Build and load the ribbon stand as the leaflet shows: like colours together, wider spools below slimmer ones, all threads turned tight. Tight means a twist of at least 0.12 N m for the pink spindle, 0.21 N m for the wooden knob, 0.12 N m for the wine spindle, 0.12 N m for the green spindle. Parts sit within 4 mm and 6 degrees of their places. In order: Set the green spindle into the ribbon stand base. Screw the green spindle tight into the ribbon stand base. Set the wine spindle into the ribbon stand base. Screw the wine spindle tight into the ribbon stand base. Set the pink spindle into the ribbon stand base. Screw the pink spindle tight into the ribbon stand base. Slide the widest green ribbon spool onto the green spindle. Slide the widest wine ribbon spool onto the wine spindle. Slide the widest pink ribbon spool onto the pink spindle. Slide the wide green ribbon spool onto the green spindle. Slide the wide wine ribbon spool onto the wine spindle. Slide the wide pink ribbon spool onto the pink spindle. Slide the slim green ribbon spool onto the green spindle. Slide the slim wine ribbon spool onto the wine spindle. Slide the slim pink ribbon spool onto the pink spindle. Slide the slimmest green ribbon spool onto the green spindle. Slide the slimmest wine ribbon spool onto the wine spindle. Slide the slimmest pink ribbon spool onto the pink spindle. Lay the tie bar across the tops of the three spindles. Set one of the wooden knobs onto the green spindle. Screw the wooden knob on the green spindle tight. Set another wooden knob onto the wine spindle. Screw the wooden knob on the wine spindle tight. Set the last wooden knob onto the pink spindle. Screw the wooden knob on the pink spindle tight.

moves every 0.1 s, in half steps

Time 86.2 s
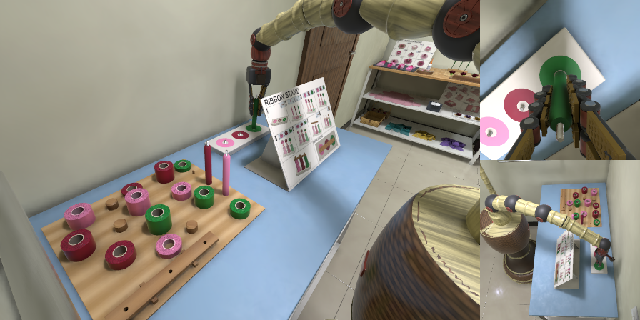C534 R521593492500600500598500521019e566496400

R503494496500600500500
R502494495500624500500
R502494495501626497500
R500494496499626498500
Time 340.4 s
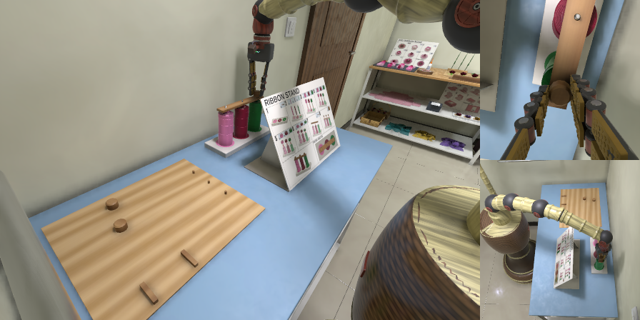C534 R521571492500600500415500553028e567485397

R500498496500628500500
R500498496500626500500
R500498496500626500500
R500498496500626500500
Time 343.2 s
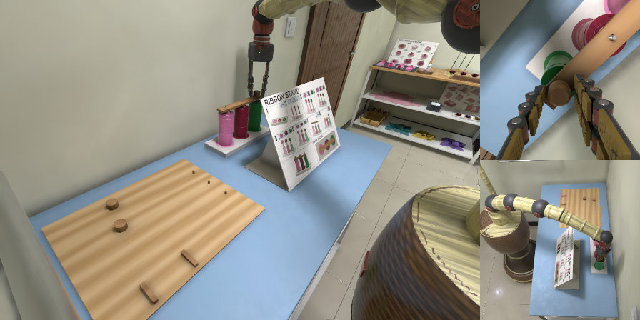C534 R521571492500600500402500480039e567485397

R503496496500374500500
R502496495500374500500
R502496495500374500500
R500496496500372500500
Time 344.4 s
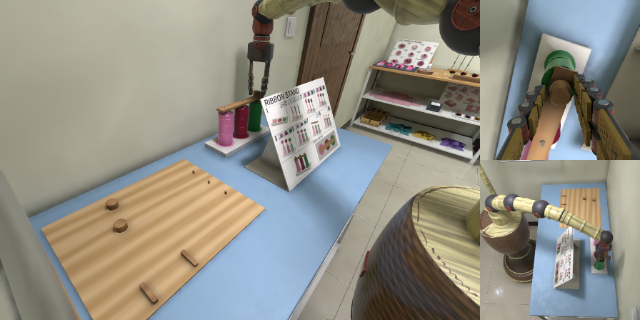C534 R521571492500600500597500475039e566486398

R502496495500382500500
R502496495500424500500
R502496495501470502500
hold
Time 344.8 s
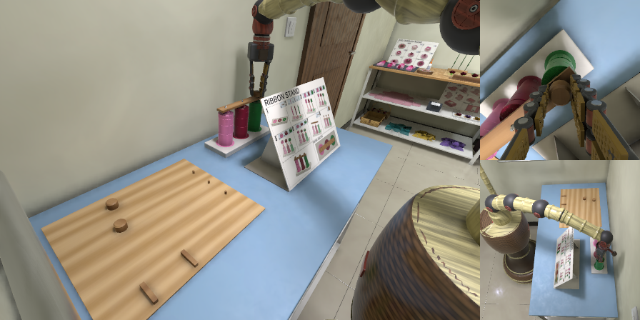C534 R521571492500600500598500520028e566485398

R502496495500500500500
hold
R502496495500500500490
R502496495
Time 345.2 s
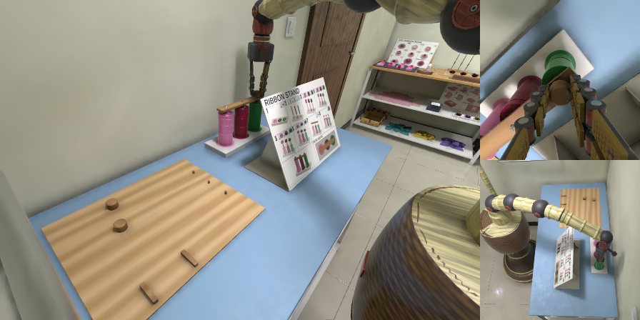C534 R521571492500600500598500520028e567485398

hold
hold
R502496495500550500500
R502496495500600500500
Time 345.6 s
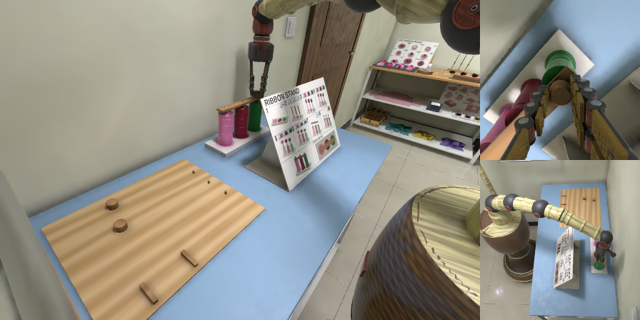C534 R521571492500600500600500498028e567485398

R502496495500624500500
R502496495500626500500
R502496495500626500500
R502496495500626500500
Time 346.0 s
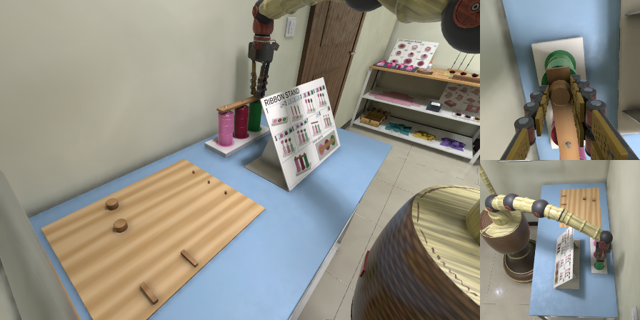C534 R521571492500600500562500421028e567485397

R502496495499626498500
R500496496499626498500
R502496495500626500500
R502496495500626500500
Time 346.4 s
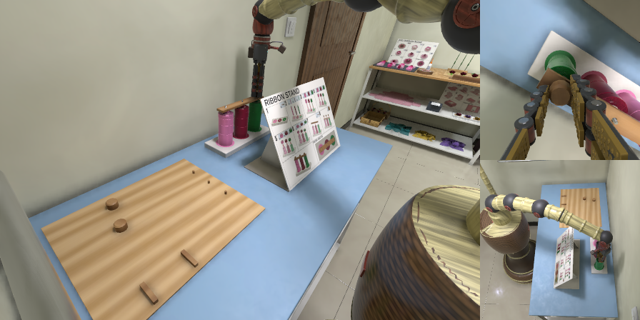C534 R521571492500600501477500403028e567485397

R500496496500628500500
R500496496500628500500
R500496496500626500500
R500496496500626500500
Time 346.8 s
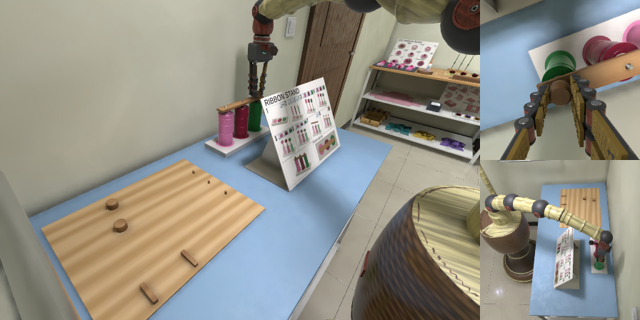C534 R521571492500600500410500457028e566485398

R500496496500626500500
R500496496500626500500
R500496496500626500500
R500494496500626500500
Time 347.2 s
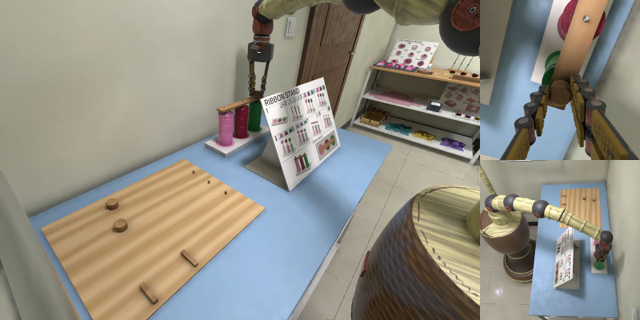C534 R521571492500600500410501543028e566486398

R500494496502626499500
R500494496502628499500
R500494496502628499500
R500494496503626501500
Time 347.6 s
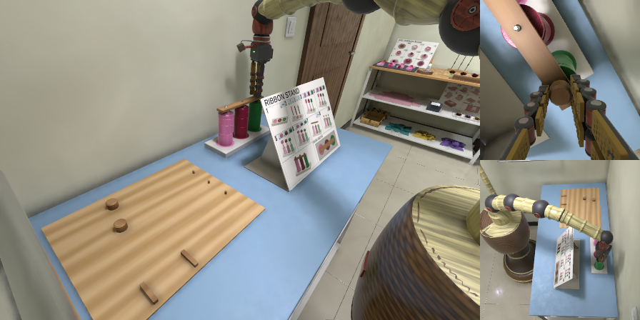C534 R521571492501600500478501597028e566486398

R500494496503626501500
R501494497500626500510
R501494497500626500500
R500494496502618499500
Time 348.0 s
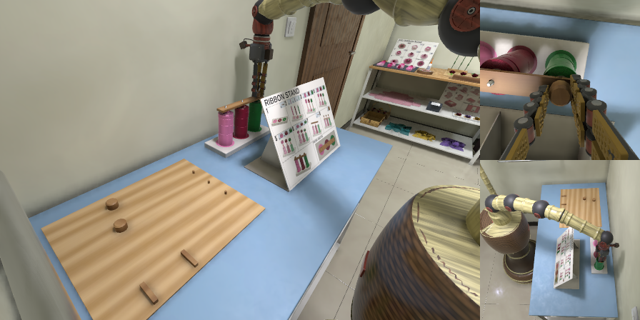C534 R521571492500600499561501579031e566486398

R502494495502578499500
hold
hold
R503498496500500500500
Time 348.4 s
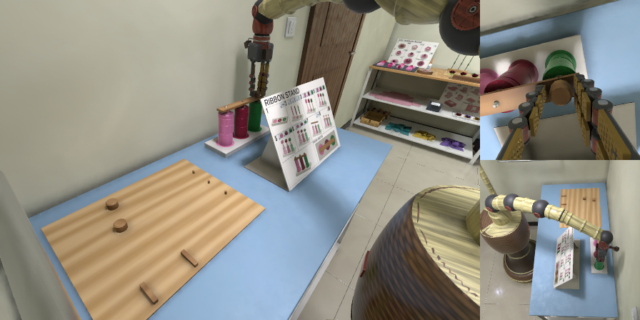C534 R521571492500600500578500562038e566486398

hold
hold
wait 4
R504496495
hold
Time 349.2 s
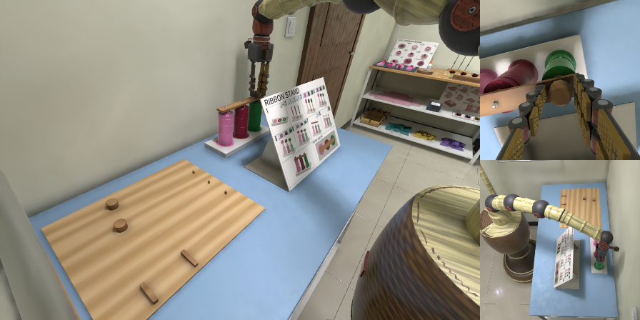C534 R521571492500600499578500562038e567486398

hold
hold
R500496496500450500500
R500496496501400502500
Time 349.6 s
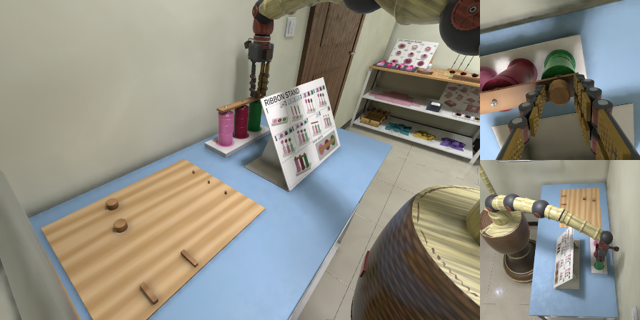C534 R521571492500600499571500571038e567486398

R502496495501376502500
R503494494500374500500
R502494495500374500500
R500494496500374500500
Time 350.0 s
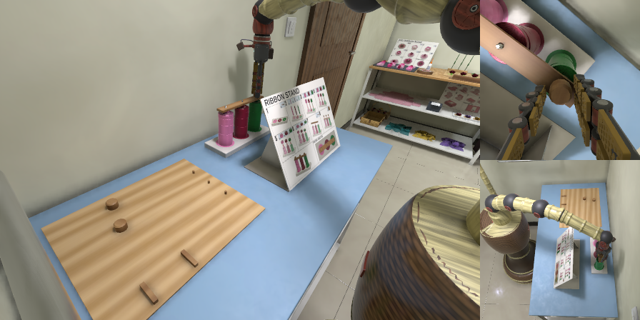C534 R521571492500600500490500599038e567485398

R503496496500374500500
R503496496500374500500e495528507
R502496495501374502500
R502496495501374502500
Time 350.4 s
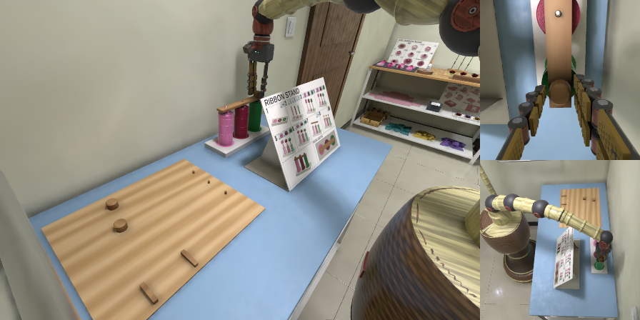C534 R521571492500600500416500555038e567485397

R502494495500374500500
R501494497500374500500
R501496497500374500500
R503496496500374500500
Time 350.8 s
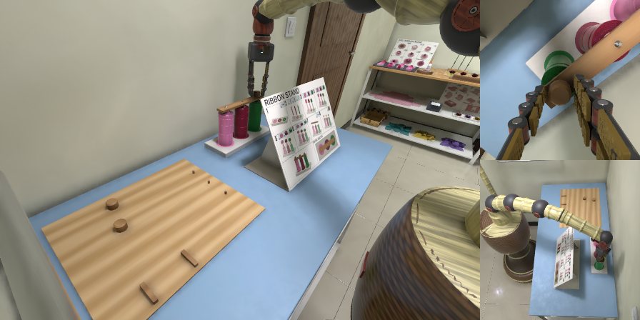C534 R521571492500600500405500469038e567485397

R502496495500372500500
R502496495500372500500
R502496495500374500500
R502496495500374500500
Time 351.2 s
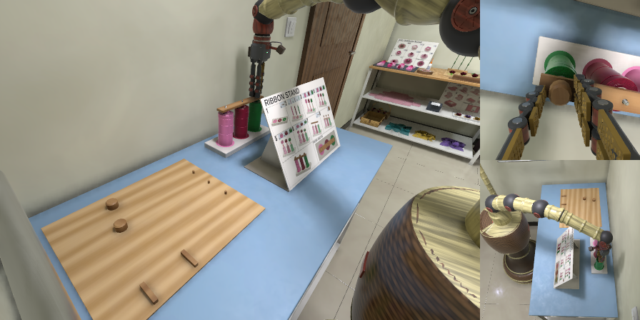C534 R521571492500600500465500406038e567486398

R502496495500374500500
R500496496501374502500
R502496495501374502500
R503496496500374500500
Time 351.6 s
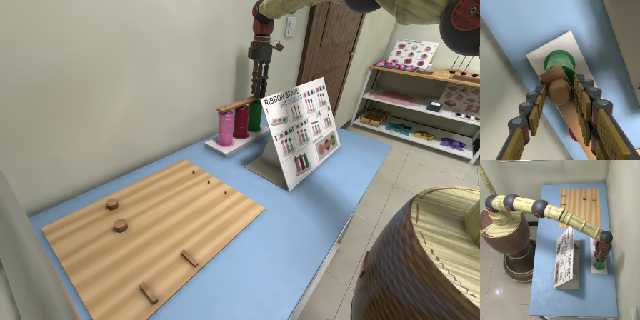C534 R521571492500600500551500414038e567485397

R503496496500374500500
R500496496500374500483
R502496495500374500500
R502496495501382502500
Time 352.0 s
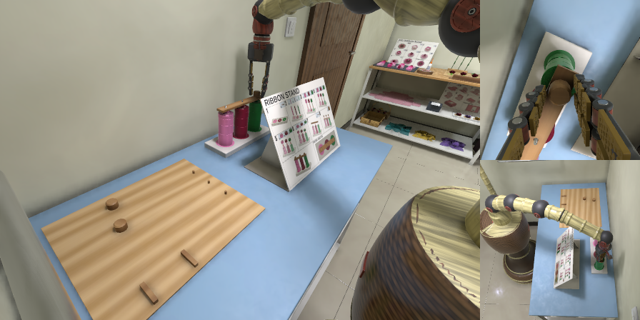C534 R521571492500600500599500486038e567486398

R502496495501424502500
R503496496500468500500
hold
hold
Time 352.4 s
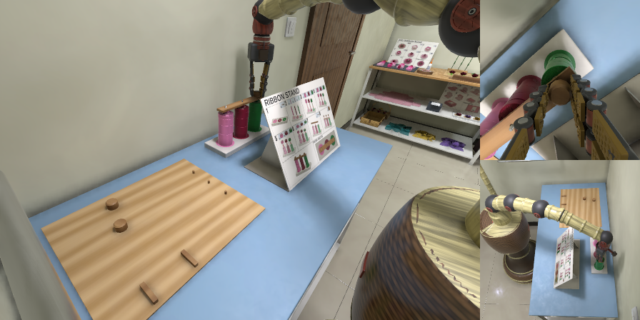C534 R521571492500600500598500521028e567486398

hold
hold
R502494495500502500490
R502494495500510500500
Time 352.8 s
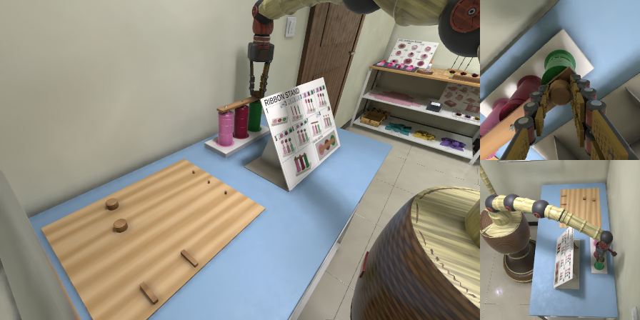C534 R521571492500600500598500519028e567486398

R502494495500550500500
R502494495500594500500
R503494496502620499500
R503494496502626499500
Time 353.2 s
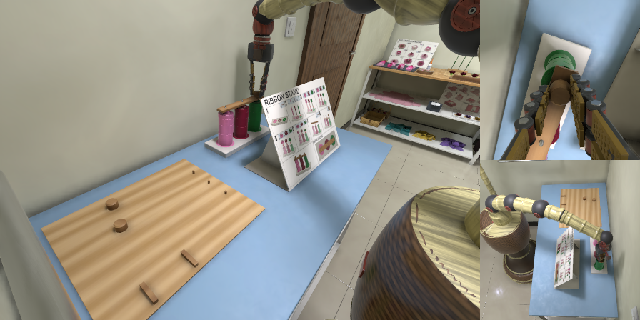C534 R521571492500600500590500456028e567486398

R502494495500626500500
R502494495500626500500
R502494495499626498500
R502494495499626498500
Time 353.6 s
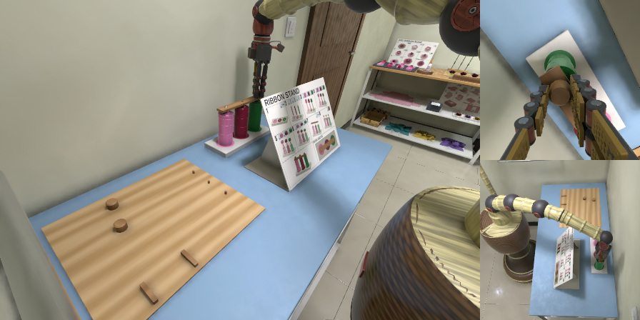C534 R521571492500600500522500402028e567485397

R503494494500626500500
R503494494500628500500
R502494495500628500500
R502494495499626498500
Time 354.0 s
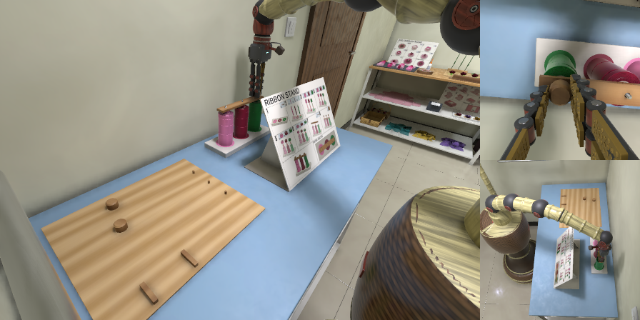C534 R521571492500600500437500422028e567485397

R502494495499626498500
R502494495500626500500
R502494495500626500500
R502494495500626500500
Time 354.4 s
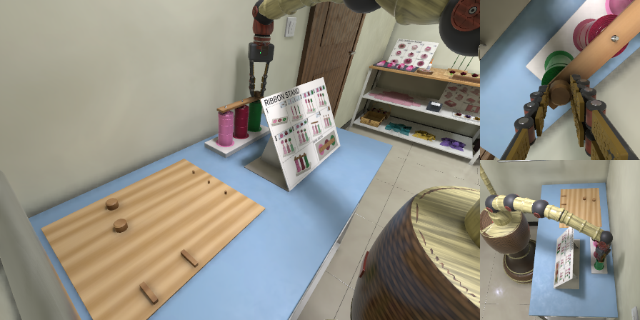C534 R521571492500600500400500500028e567485397

R502494495500628500500
R502494495502628499500
R502494495502626499500
R502494495500626500500
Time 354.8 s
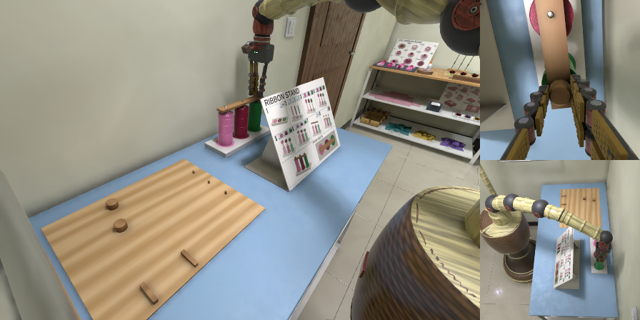C534 R521571492500600500438500578028e567485397

R502494495500626500500
R502494495500626500500
R502494495499626498500
R502494495499626498510
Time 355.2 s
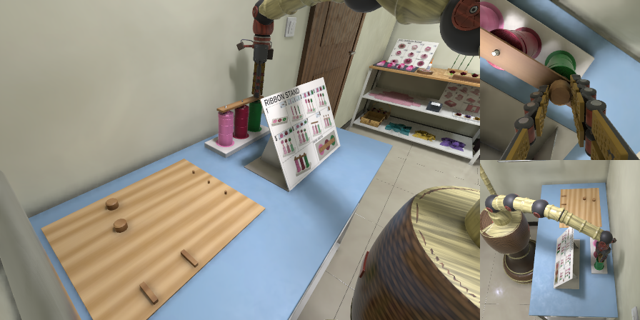C534 R521571492500600500522500598028e567485397

R502494495500626500500
R502494495500618500500
R503494496500578500500
R503498496499532498500
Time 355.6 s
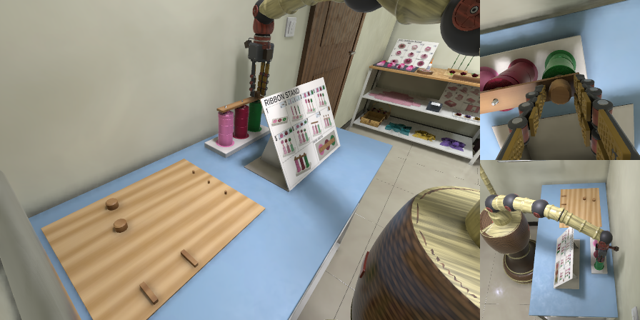C534 R521571492500600500578500563038e567485397

hold
hold
hold
hold
R502496495501450502500
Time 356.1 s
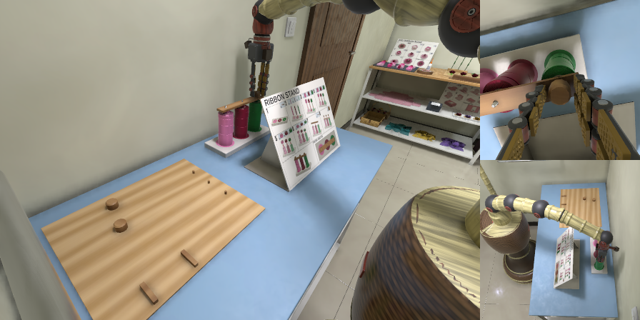C534 R521571492500600500578500562038e567486398

R502496495501400502500
R502496495500376500500
R502494495500374500500
R500496496500374500500
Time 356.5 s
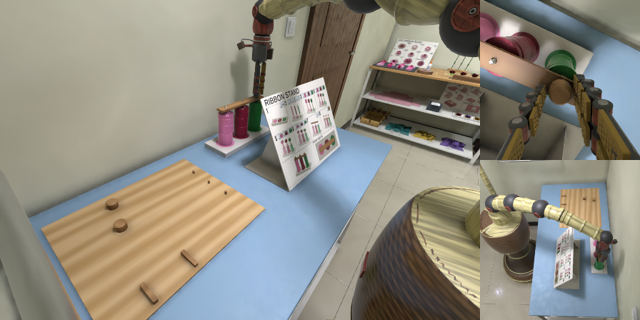C534 R521571492500600500512500599038e567486398

R503496496500374500500
R503496496500374500500
R503496496501374502500
R502496495501374502500
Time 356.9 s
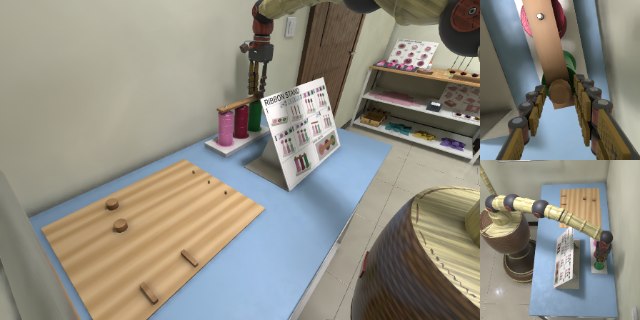C534 R521571492500600500430500572038e567485397

R502496495500374500500
R500494496500374500500
R500496496500374500500
R503496496500374500500
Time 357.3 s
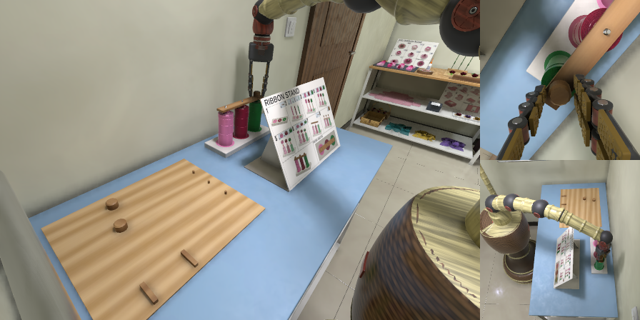C534 R521571492500600500400500491038e567485397

R503496496500374500500
R503494496500374500500
R502496495500372500500
R502496495500372500500
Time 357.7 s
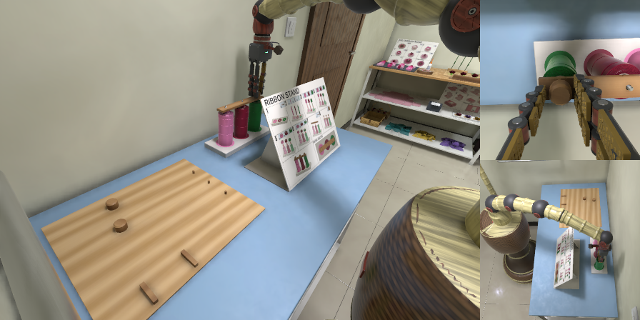C534 R521571492500600500445500416038e567486398

R502496495500374500500
R502496495501374502500
R502496495501374502500
R502496495500374500500
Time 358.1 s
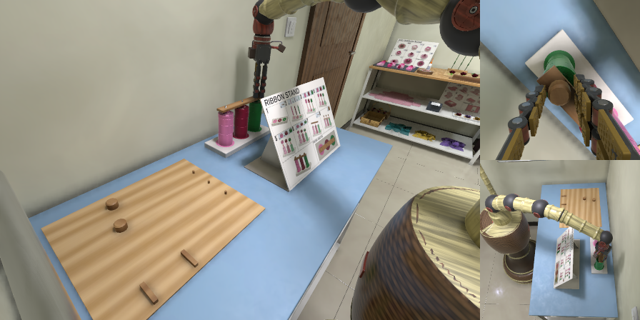C534 R521571492500600500531500405038e567485397

R501494497500374500500
R500496496500374500500
R503496496501374502483
R502496495501374502500
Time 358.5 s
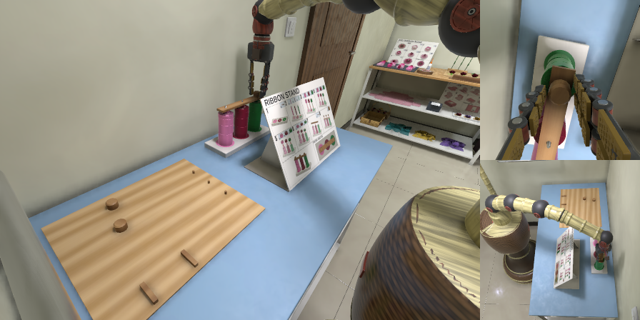C534 R521571492500600500593500464038e567486398

R502496495500382500500
R502496495500424500500
R502496495500468500500
R503496496
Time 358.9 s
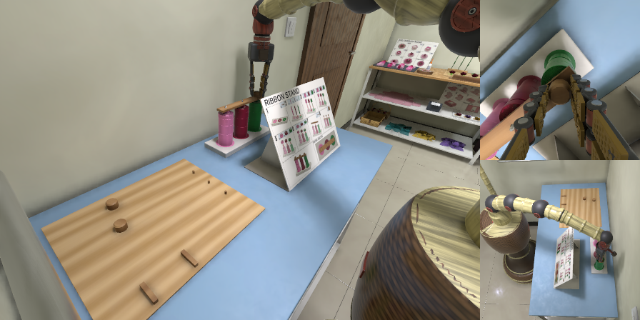C534 R521571492500600500598500520029e567486398

hold
hold
hold
R502496495500550500490
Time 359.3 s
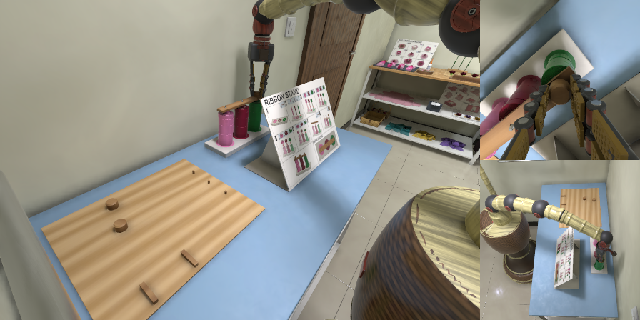C534 R521571492500600500598500520028e567486398

R502496495500600500500
R502496495502626499500
R503496496502626499500
R503496496500626500500
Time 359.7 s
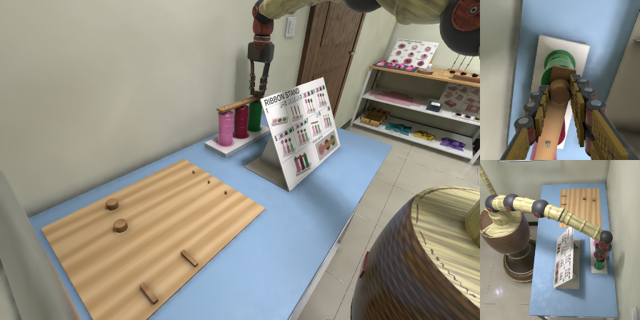C534 R521571492500600500584500446028e567485397

R503496496500626500500
R503496496499626498500
R502496495499626498500
R502496495499628498500
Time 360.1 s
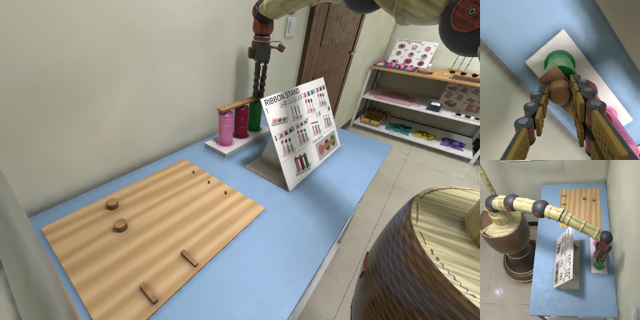C534 R521571492500600500511500401028e567486398

R503496494500628500500
R503494494500626500500
R503494494499626498500
R502494495499626498500
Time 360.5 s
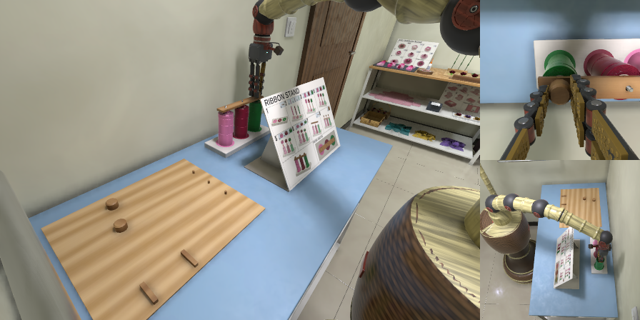C534 R521571492500600500429500430028e567485397

R502494495500626500500
R503494494500626500500
R503494494500626500500
R502494495500626500500
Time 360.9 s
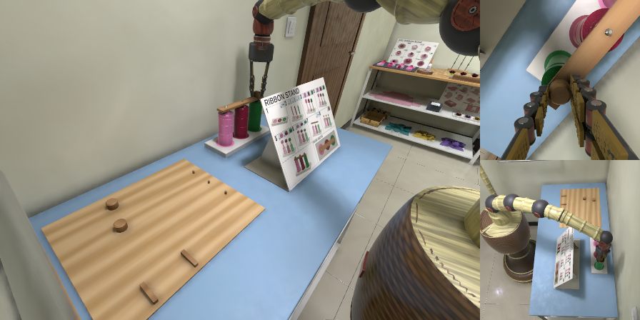C534 R521571492500600500401500511028e567485397

R502494495500628500500
R502494495500628500500
R502494495499626498500
R502494495499626498500
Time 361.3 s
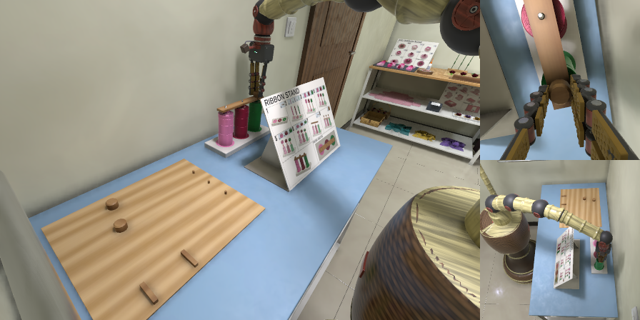C534 R521571492500600500447500585028e567485397

R502494495499626498500
R502494495500626500500
R502494495500626500510
R502494495499628498500
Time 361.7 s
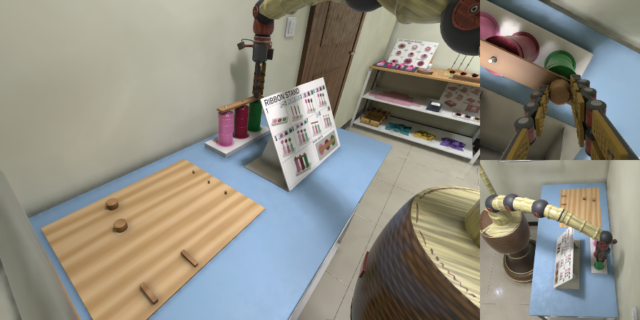C534 R521571492500600500532500595028e567485397

R502494495499618498500
R500494496500576500500
R502498495500532500500
hold
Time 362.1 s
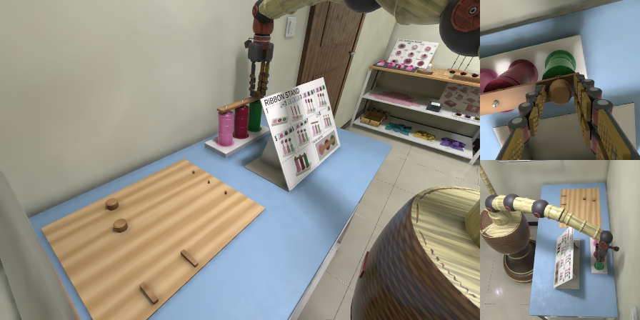C534 R521571492500600500578500562038e567485397

hold
hold
hold
R502496495500450500500
R502496495500400500500
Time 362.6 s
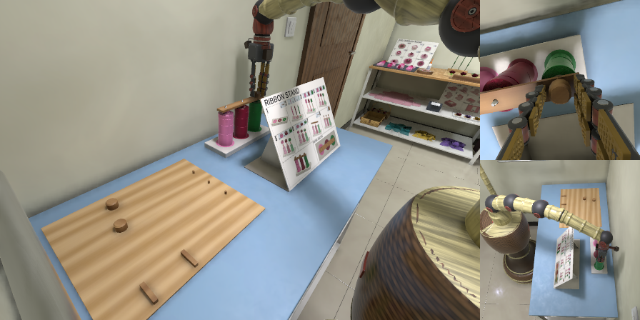C534 R521571492500600500571500570038e567486398

R500496496500374500500
R501496497501374502500
R503496496501374502500
R504496495500374500500
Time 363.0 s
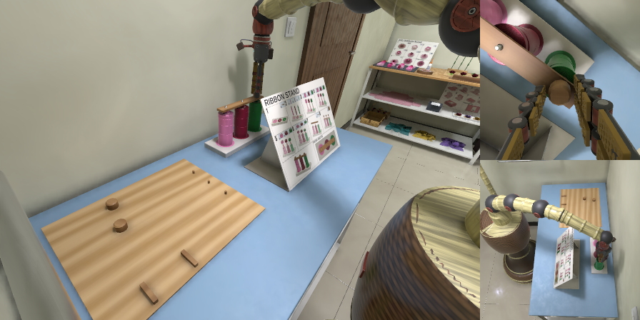C534 R521571492500600500490500600038e567485397

R502494495500374500500
R500496496500374500500
R502496495500374500500
R502496495500374500500
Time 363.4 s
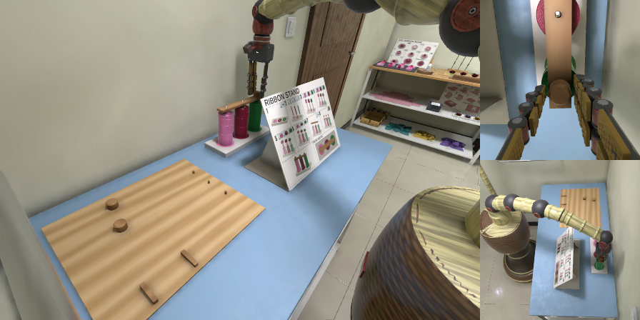C534 R521571492500600500416500555038e567485397

R502494495500374500500
R503494496500374500500
R503496496500372500500
R503496496500374500500
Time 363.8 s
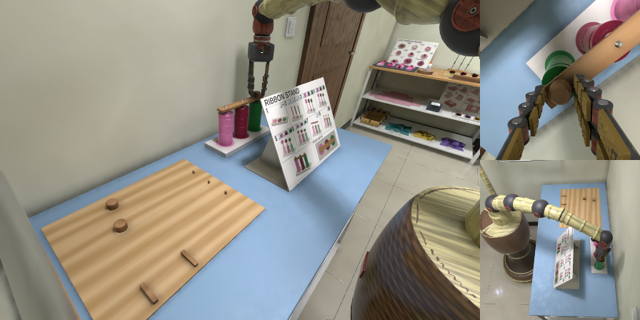C534 R521571492500600500405500469038e567485397

R502496495500374500500
R502496495500374500500
R500496496500374500500
R500496496500374500500
